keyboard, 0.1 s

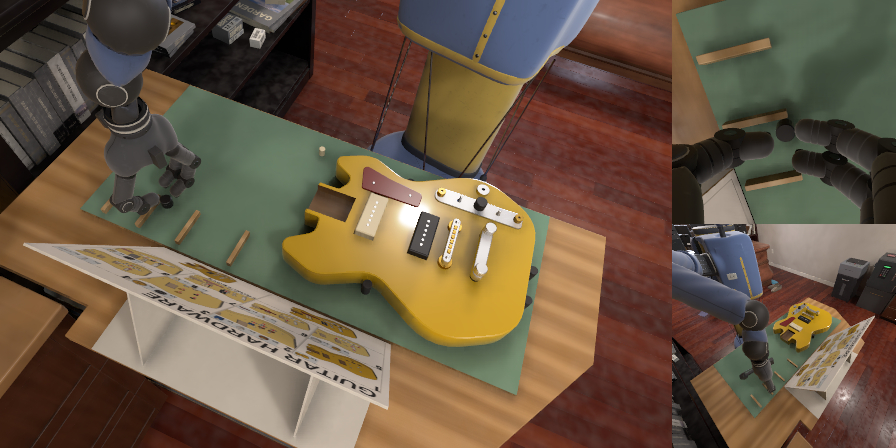R -256 675 463, 0 100 1, 63 -1 77, 17, tips 0 -20 159, 15 19 161, -15 18 160. Base. Camera 716, 6 85 52, 100 -8 0

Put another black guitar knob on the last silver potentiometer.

-
